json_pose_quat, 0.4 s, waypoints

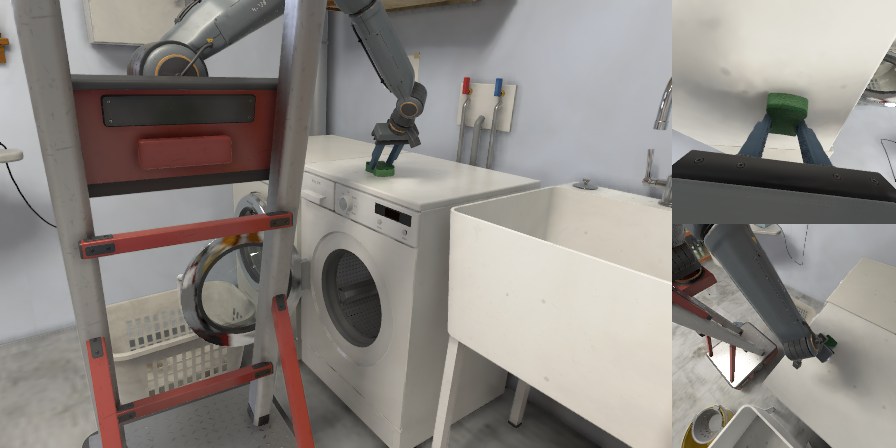R 252 -674 888, 62 -12 -77, 19 98 -1, 46. Camera -903 177 1167, 81 -49 -32, -50 -86 3
{"arm": {"position": [0.252, -0.674, 0.888], "rotation": [0.336, 0.088, 0.937, -0.035], "gripper": 0.046}}

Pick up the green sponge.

{"arm": {"position": [0.254, -0.613, 0.911], "rotation": [0.315, 0.195, 0.926, -0.070], "gripper": 0.044}}
